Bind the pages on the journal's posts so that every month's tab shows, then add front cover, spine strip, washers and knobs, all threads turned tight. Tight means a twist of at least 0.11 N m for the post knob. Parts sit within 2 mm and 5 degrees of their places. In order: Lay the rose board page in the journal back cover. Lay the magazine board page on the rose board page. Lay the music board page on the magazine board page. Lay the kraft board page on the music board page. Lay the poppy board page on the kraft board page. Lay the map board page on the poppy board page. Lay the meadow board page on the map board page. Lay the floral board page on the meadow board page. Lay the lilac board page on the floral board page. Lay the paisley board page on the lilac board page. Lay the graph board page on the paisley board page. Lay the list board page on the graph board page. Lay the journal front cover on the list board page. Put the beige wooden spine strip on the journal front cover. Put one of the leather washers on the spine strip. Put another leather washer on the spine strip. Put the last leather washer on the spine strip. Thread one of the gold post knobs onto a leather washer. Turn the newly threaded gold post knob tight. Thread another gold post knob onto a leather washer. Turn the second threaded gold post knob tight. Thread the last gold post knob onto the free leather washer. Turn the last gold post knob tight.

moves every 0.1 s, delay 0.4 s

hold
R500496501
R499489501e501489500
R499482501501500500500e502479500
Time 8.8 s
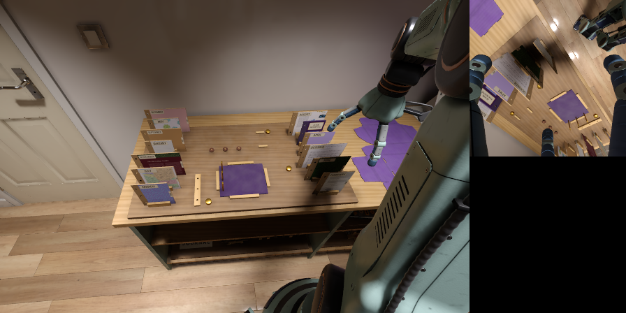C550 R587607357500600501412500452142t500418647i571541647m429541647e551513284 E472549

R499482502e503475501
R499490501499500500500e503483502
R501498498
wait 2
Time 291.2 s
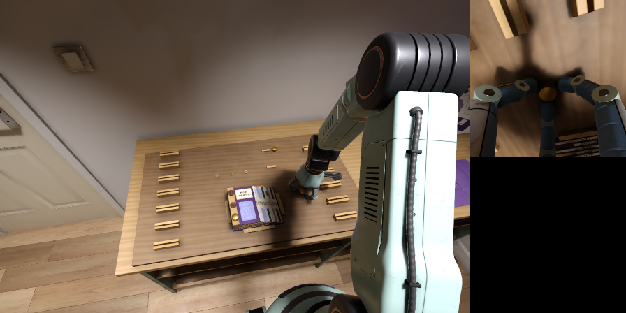C552 R566686354500600501440501420031t500476646i521511646m479512646e560544318 E491552

Rt500504500i496498500m504497500
Rt500499500i501500500m505497500
Rt500503499i496497498m505497498
Rt500507497i491495496m509495495
Rt500511495i487493493m512493492
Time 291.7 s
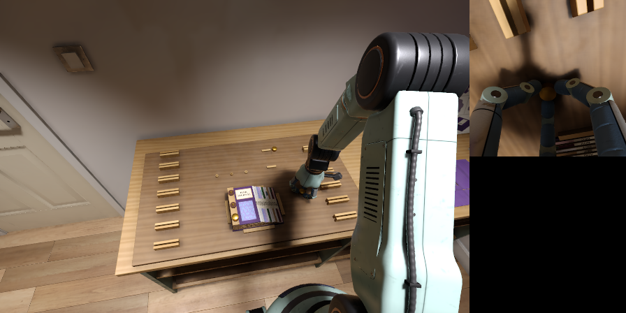C552 R566685354500600501440501420020t500482647i515509647m484509647e560544318 E491552

Rm511493493
hold
Rt500509496i489493494
hold
hold
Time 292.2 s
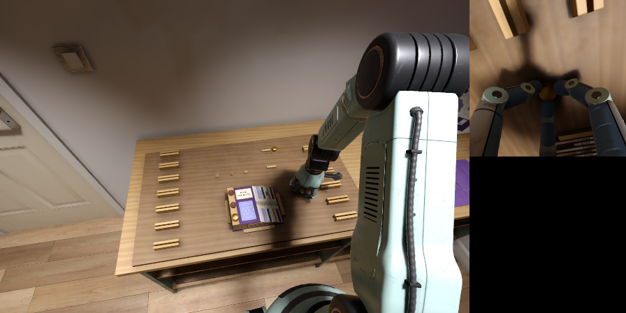C552 R566686354500600501440501420017t500484646i514508646m486508646e560544318 E491552

R500495500
R499488500
R495481498500496500500
R488476497500492500500
R473475493499487500500
R460478490499484500500
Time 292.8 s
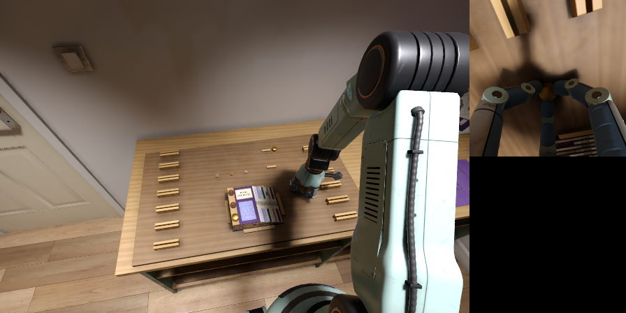C552 R566684354500600501440501420017t500484646i514508646m486508646e560543317 E491552

R453482488499483500500
R452485487499484500500
R451488486499484501500
R450491486499484501500
R449493485499484501500
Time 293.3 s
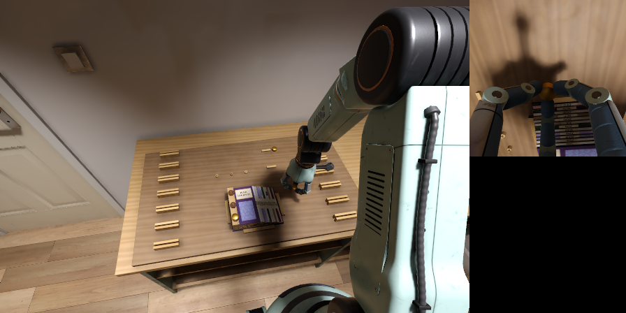C552 R552672351500600501458501409017t500484646i514508646m486508646e553534310 E491552

R450493485499484501500
R450494484500484501500
R452495484500484501500
R454496485500483501500
R458499487500483501500
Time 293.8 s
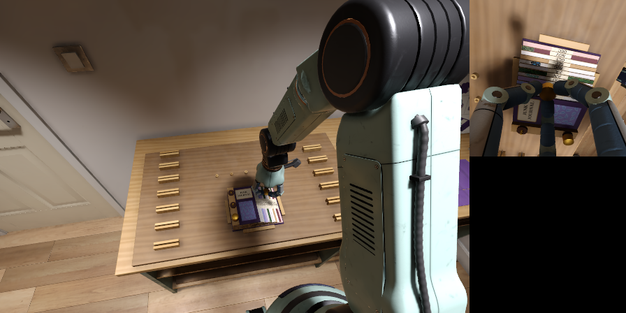C552 R525667343500600500487500401017t500484646i514508646m486508646e539529302 E491552

R473506491500488501500
R488512495500493501500
R497509499
R499503500500499500500
R500500500
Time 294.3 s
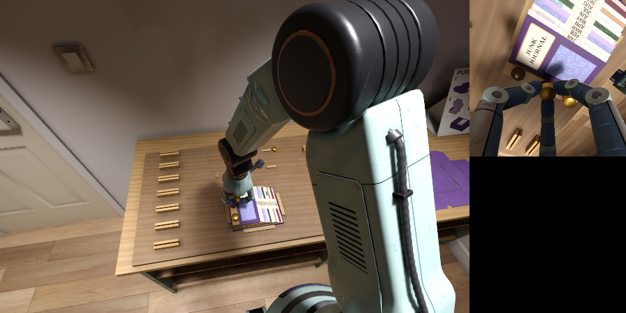C552 R501665335500600500518500402017t500484646i514508646m486508646e526528297 E491552

hold
hold
R500502500
R500504500t500510495i490492494m510494495
R500504500
R500504500
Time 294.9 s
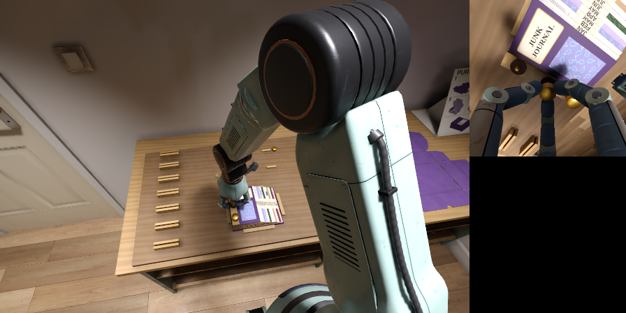C552 R499668334500600500522500402017t500484646i514508646m486508646e524530298 E491552

R500505500
R500505500
hold
R500500500
hold
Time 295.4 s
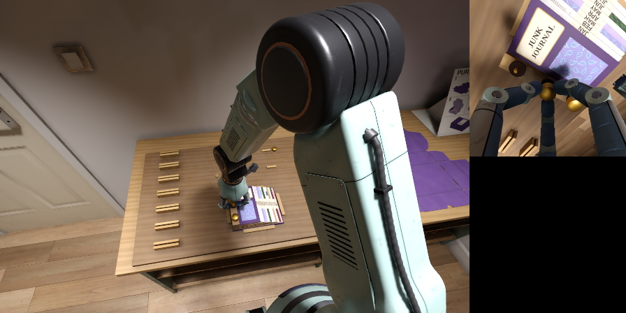C552 R499670334500600500522500402017t500484646i514508646m486508646e523531299 E491552

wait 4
R500500500500516500500i488492493m511493494
R500500500500534500500t500511495i487492493m512492493
R500501500500547500500
R500501500500553500500
R500500500500555500500
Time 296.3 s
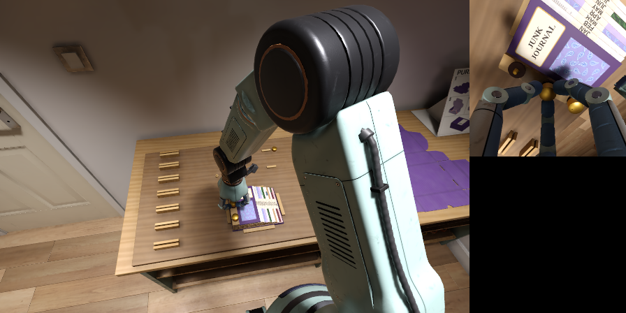C552 R499671334500600500522500402017t500484646i514508646m486508646e523532299 E491552

R500500500500557500500
R500501500500555500500
R500501500499555500500
R500500500499557500500
R500500500500557499500
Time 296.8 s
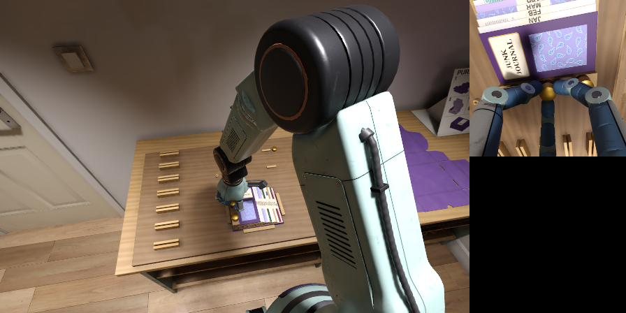C552 R499671334500600500441500419016t500484646i514508646m486508646e523532299 E491552

R500501499500556499500
R500501500500556500500
R500500500500556500500
R500500500500557500500
R500501500500557500500
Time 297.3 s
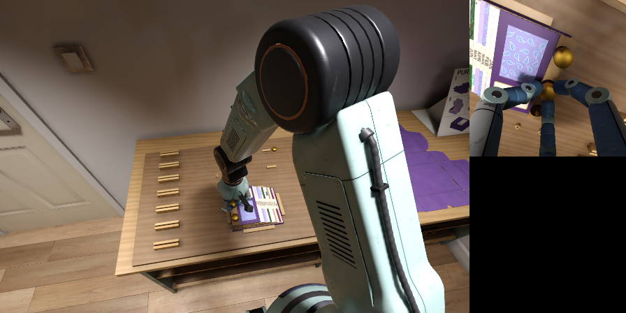C552 R499671334500600500400500510016t500484646i515508646m486508646e523532299 E491552

R500501500500555500500
R500500500500556499500
R500500500500556499500
R500501500500556500500
R500501500500556500500
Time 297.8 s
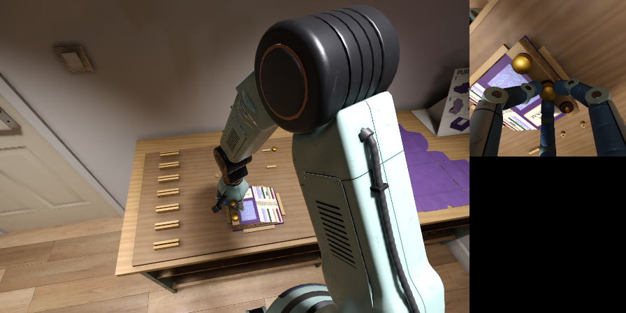C552 R499671334500600500458500591016t500484646i514508646m486508646e523532300 E491552

R500501500500556500500t501512494i486493492
R500501500500557499500
R500500500500556499500
R500500500500556499500
R500501500501556500500
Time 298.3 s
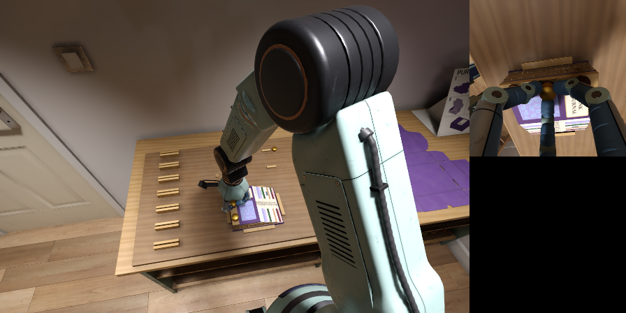C552 R499671334500600499557501582016t500484646i515508646m486508646e523532300 E491552

R500501500501556500500
R500500500500554500500
R500501500500548499500t501511495
R500501500500529499500t501511495
R500500500500510500500
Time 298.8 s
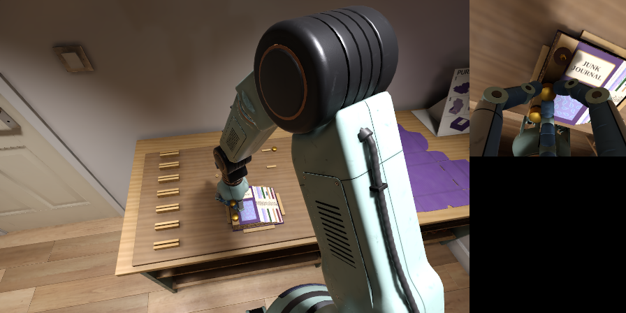C552 R499671334500600500600500491016t500484646i514508646m486508646e523532300 E491552

hold
hold
R500501500500493500500t500506498i493496497m506496497
R500500500500485500500t500501500i499500500m501500500
R500500500500471500500t500498500i502501500m498501500
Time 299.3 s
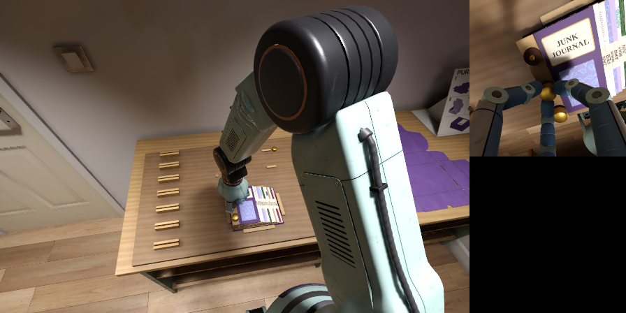C552 R499671334500600500573500431016t500484646i514508646m486508646e523532300 E491552

R500500500500458500500t500497500i503501500m498502500
R500500500500451500500
R500499500500446500500m499501500
R500499500500445501500t500499500i501500500m498501500
R500499500499444501500t500498500i501501500
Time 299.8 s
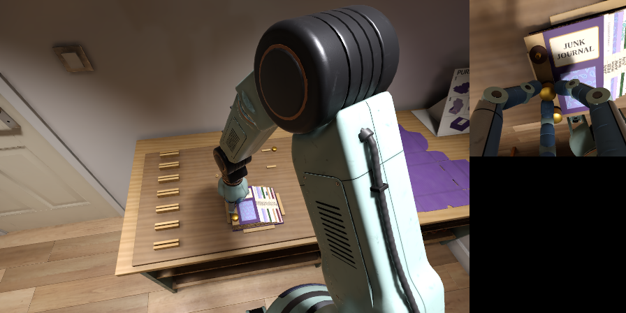C552 R499671334500600500587500450019t500482646i515510646m484508646e523532299 E491552

R500500500500444500500i502501500
R500500500500443500500
R500500500500444500500
R500500500500445500500
R500500500500445500500
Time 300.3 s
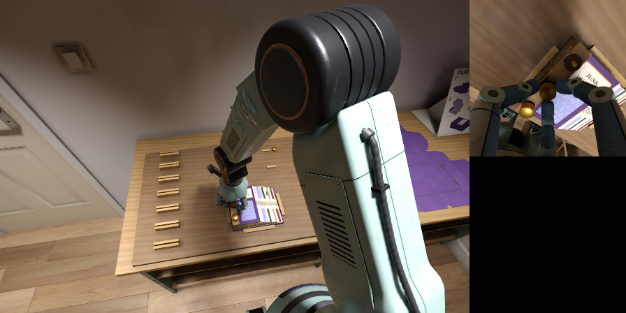C552 R499670334499600500590501544025t500480646i517510646m482510646e523532299 E491552

R500500500499444501500
R500500500499443501500
R500500500500443500500
R500500500500443500500
R500500500500443500500
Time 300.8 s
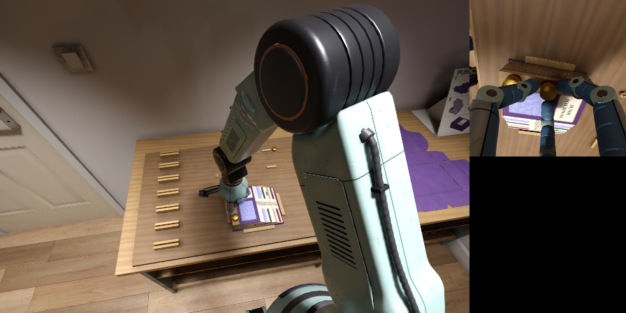C552 R499670334500600500507500600027t500478646i519511646m482511646e523532299 E491552

R500500500500444500500
R500500500500444500500
R500500500500443501500
R500500500500443501500
R500500500500445500500
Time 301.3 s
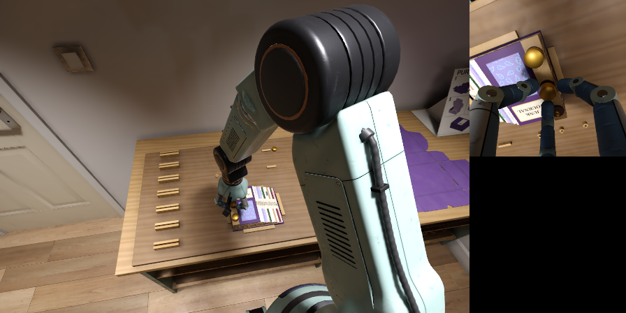C552 R499670334500600500417500556027t500478646i519511646m482511646e523532299 E491552

R500501500500445500500
R500501500500444500500
R500501500500443500500
R500500500500444500500
R500500500500445500500
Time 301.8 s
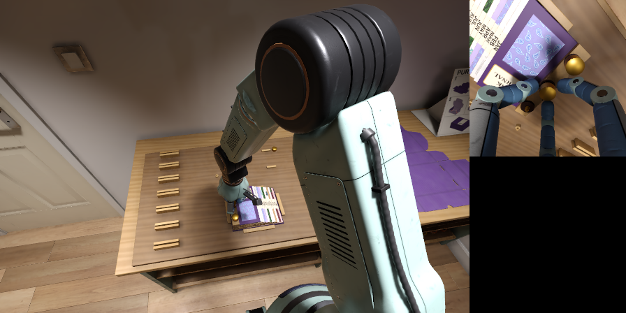C552 R499670334500600500410500456027t500478646i519511646m482511646e523532299 E491552

R500501500500447501500
R500501500500454501500
R500500500500472500500
R500500500500490500500
hold
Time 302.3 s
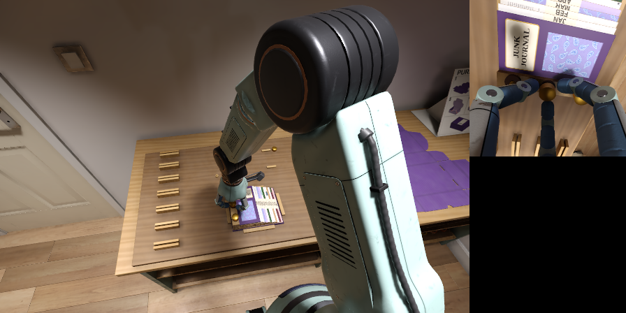C552 R499671334500600500493500400027t500478646i519511646m482511646e523532299 E491552

hold
R500500500500506500500t500504500i497498500m504498500
R500500500500513500500
R500500500500523500500t500504500
R500500500500534500500t500504500i497498500m504498500
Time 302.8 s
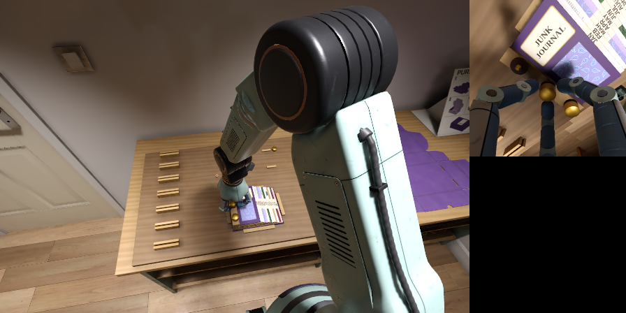C552 R499671334500600500537500407027t500478646i519511646m482511646e523532300 E491552

R500500500500545499500t500499500i497498500m499500500
R500500500500552499500t500499500i496498501m499500500
R500500500500555500500t500505498i496498498m506496497
R500500500500557500500t500510496i490495494m512493494
R500500500500556500500t500513494i486493491m516490491
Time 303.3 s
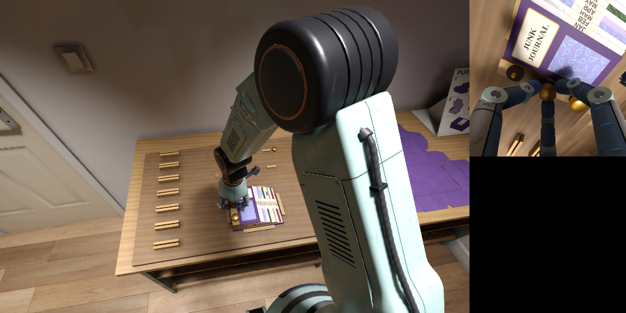C552 R499671334499600500504500400020t500482647i516509646m485509647e523532300 E491552

R500500500500556499500
R500500500500556499500
R500499500500556500500
R500499500500556500500
R500500500500557500500
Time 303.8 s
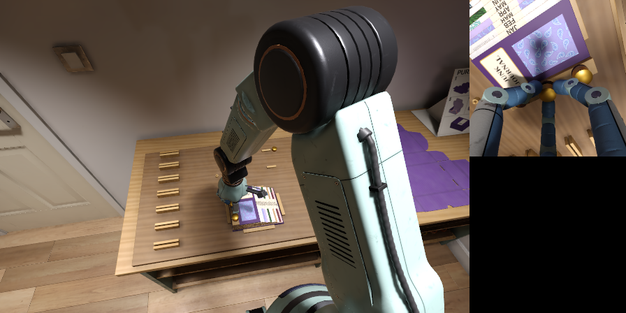C552 R499671334499600500418499443017t500484646i515507646m486509646e523532300 E491552

R500499500500555500500
R500499500500556500500
R500500500500556500500i485495492
R500499500500556500500
R500499500500556500500
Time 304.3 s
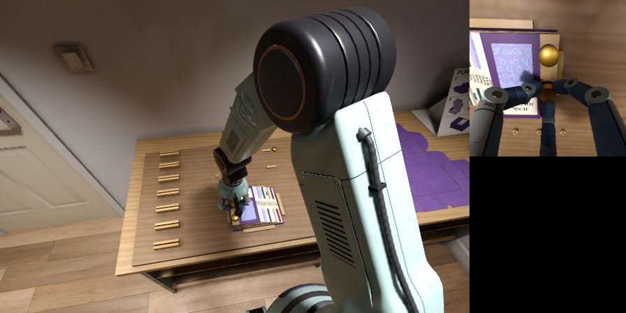C552 R499671334500600500410500543016t500484646i515507646m487509646e522532300 E491552

R500500500500556500500
R500499500500556500500
R500499500500556500500
R500500500500556500500
R500499500500557500500
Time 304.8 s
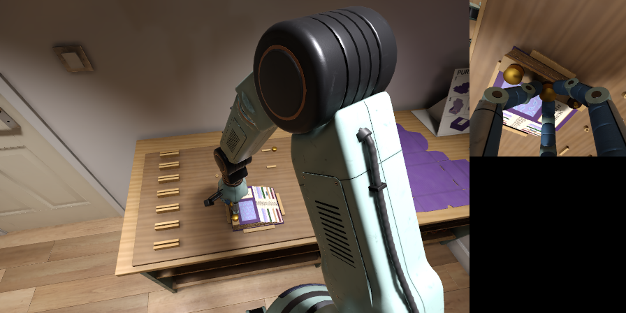C552 R499671334500600500492500600016t500484646i515508646m486509646e523532300 E491552

R500499500500557499500
R500500500500555499500
R500500500500555500500
R500499500500555500500
R500499500500556500500
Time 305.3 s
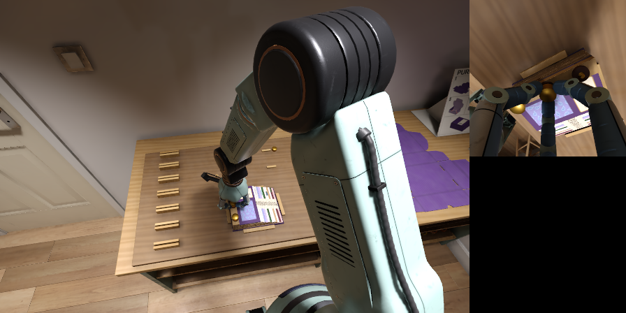C552 R499671334499600500582501557016t500484646i514508646m486509646e523532300 E491552

R500500500500553499500
R500499500500536499500
R500499500501516500500i486495493
R500499500501506500500
Rt501509496i488496494m513492493
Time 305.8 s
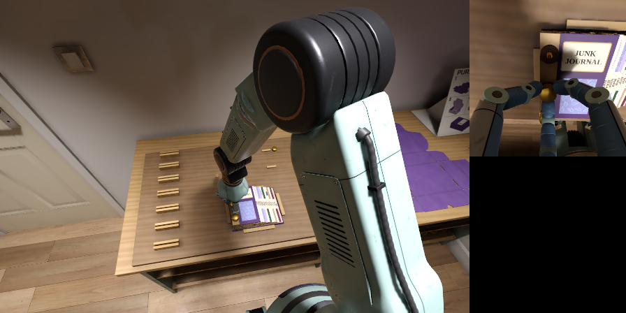C552 R499672334499600499591500458016t500484646i514508646m486509646e522532300 E491552

hold
hold
R501499500500493500500t500505498i494498497m507496497
R501499500500484500500t500499500i500499500m500499500
R500499500500471500500t500498500i502501500m498501500
